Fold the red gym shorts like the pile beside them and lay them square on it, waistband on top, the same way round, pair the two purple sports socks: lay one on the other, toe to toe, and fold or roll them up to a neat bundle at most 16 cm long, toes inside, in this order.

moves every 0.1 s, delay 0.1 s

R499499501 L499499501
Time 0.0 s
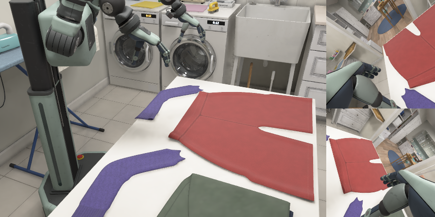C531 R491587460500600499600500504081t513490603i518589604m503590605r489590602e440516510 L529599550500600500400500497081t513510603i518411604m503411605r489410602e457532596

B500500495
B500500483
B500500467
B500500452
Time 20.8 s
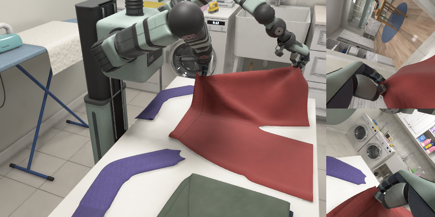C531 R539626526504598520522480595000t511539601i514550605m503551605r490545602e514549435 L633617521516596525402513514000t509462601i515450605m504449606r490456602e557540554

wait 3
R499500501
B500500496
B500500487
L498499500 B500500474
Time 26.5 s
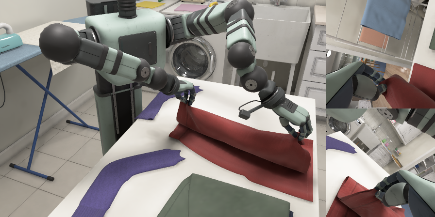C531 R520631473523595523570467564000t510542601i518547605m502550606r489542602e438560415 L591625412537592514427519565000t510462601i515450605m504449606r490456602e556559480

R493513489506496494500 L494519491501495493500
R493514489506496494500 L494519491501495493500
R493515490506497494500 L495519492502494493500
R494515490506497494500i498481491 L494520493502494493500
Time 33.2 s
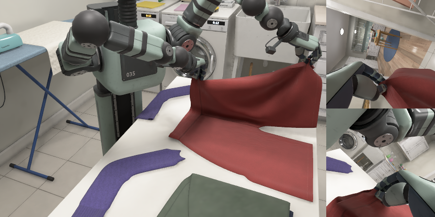C531 R532617499521593531553463576000t510542601i519546605m503550606r489542602e455553430 L618594476536589529412521544000t510462601i515450605m504449606r490456602e556530529

hold
hold
R499499501
hold
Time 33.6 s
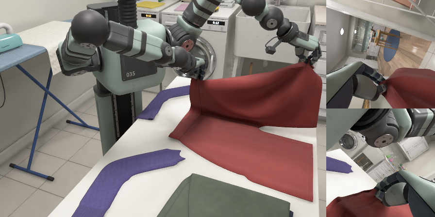C531 R531617499521593531553463576000t510542601i519546605m503550606r489542602e455553430 L618595475536589529412521544000t510462601i515450605m504449606r490456602e556530529

hold
hold
hold
L499499500
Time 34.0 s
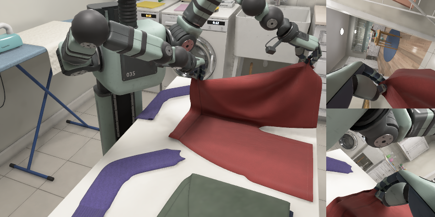C531 R532617499521593531553463576000t510542601i519546605m503550606r489542602e455553430 L618595475536589529412521544000t510462601i515450605m504449606r490456602e556530529

hold
hold
hold
hold
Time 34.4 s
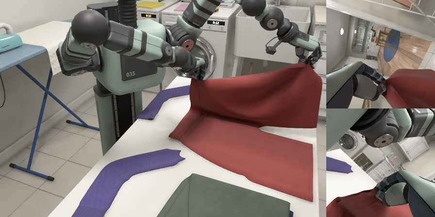C531 R532617499521593531553463576000t510542601i519546605m503550606r489542602e455553430 L618595475536589529412521544000t510462601i515450605m504449606r490456602e556531529

hold
hold
hold
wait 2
R497502498 L497504498501500500500
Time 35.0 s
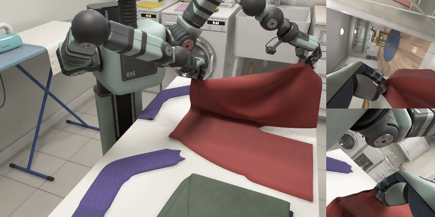C531 R532617499521593531553463576000t510542601i519546605m503550606r489542602e455553430 L618595475536589529412521544000t510462601i515450605m504449606r490456602e556531529

R495504495501500499500 L496510495502500499500
R494506492502500499500 L495514492
R494507491502500499500 L494516490502500499500
R494508491502500499500 L493517490502500499500e504508480
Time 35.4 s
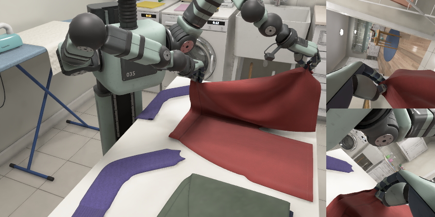C531 R530619496522592532553461575000t510542601i519546605m503550606r489542602e453555427 L617600472536588531413520544000t510462601i515450605m504449606r490456602e556532523

R493508492502500498500 L493518489502500498500
R493509491502500498500 L493518487503499497500
R493509489502500498500 L492518486504499497500
R492510488502500498500 L491518484505499496500
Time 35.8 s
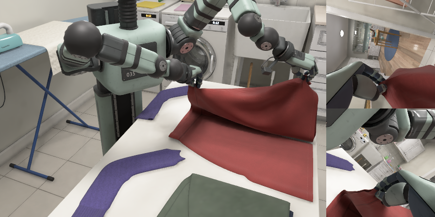C531 R528623492525590535552457574000t510542601i519546605m503550606r489542602e451559423 L615608467539585536413521544000t510462601i515450605m504449606r490456602e556535512

R492510489503500498500 L491518484505499496500e489513463
R493510489 L491518483505499496500e484513461
R493510489502500498500 L491517483505499496500e484516463
R493509490502500498500 L492516483505499496500e483517465
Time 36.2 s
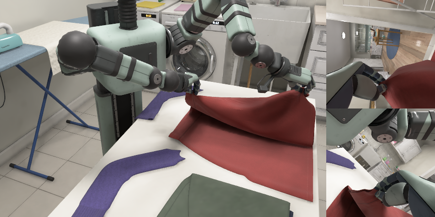C531 R526627487526589537551454573000t510542601i519546605m503550606r489542602e448563421 L612615461542580542413522545000t510462601i515450605m504449606r490456602e552539501

R493509491503500498500 L492515484505499497500e481518467
R494508491 L491514484504500497500
R495508492502500499500 L491513485504500497500
R496506493 L493511487504499497500e486519477
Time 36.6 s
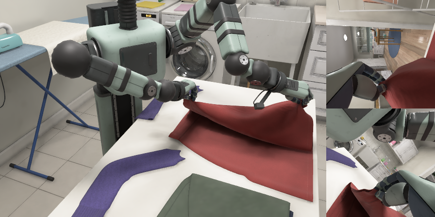C531 R523631483528587540550451571000t510542601i519546605m503550606r489542602e445567418 L609622454546575548414523545000t510462601i515450605m504449606r490456602e545546488

R496505494501500499500 L495508490503499498500e483516480
R497503497 L496504494
hold
hold
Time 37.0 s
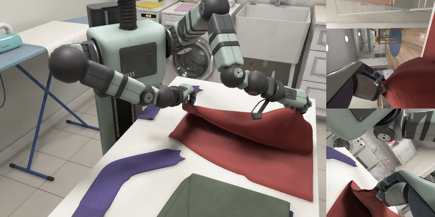C531 R522633481529586542549449571000t510542601i519546605m503550606r489542602e443570416 L607625450547572551414524545000t510462601i515450605m504449606r490456602e539551481

hold
hold
hold
hold
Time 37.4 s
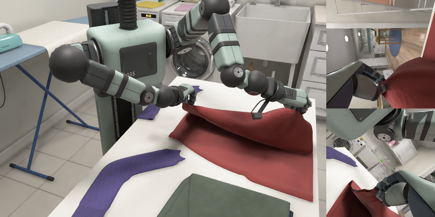C531 R522633481529586541549449571000t510542601i519546605m503550606r489542602e443570416 L607625450547572551414524545000t510462601i515450605m504449606r490456602e539551481

hold
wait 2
R498502497501500499500 L498503496501500499500
R496506494502500498500 L495506491502500498500
R494509491503500498500 L493509487503499498500
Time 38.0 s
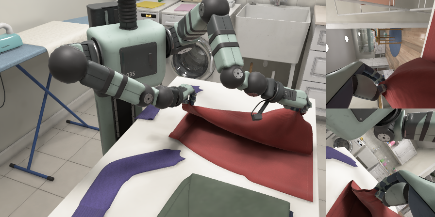C531 R522635480530585542549448570000t510542601i519546605m503550606r489542602e442571415 L607626449548571552414524546000t510462601i515450605m504449606r490456602e538554479

R494510490503500498500 L493510486503499498500
R494510489503500498500 L493512485503500498500
R494511490503499498500 L492512485503500498500
R493512489503499498500 L492512484503499498500
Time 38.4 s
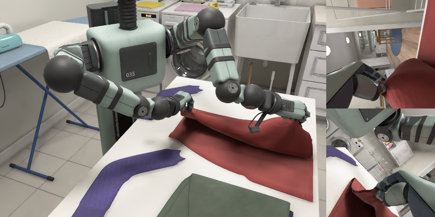C531 R520639475532582546547443568000t510542601i519546605m503550606r489542602e439577413 L604631442549567555415524546000t510462601i515450605m504449606r490456602e534563473

R493513488503500498500 L491513483503499498500
R493513488503500498500 L491513482503499498500
R493512489503500498500 L492513483503500498500
R494511490503500498500 L493512485503500498500
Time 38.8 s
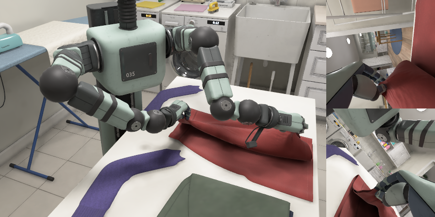C531 R517645470534579550545439565000t510542601i519546605m503550606r489542602e436582412 L601636434550563559415525546000t510462601i515450605m504449606r490456602e530577467

R494510490503500498500 L493511487503499498500
R495509491502500498500 L494510488
R496508493502500499500 L494508491502500499500
L496504496e500526499
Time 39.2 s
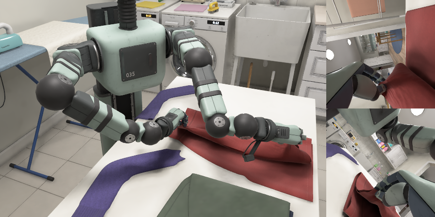C531 R515649466536577553543436563000t510542601i519546605m503550606r489542602e434587411 L598640429551560562415525546000t510462601i515450605m504449606r490456602e526591464

R499501500
hold
hold
hold
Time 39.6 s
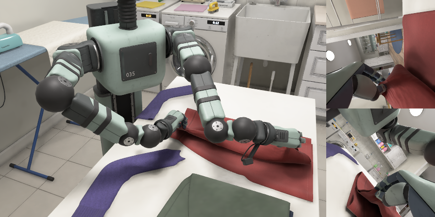C531 R515649465536576553544435563000t510542601i519546605m503550606r489542602e433587411 L598641428551559562415525547000t510462601i515450605m504449606r490456602e527594465

hold
R501499501 L501499504
hold
L501499504
hold
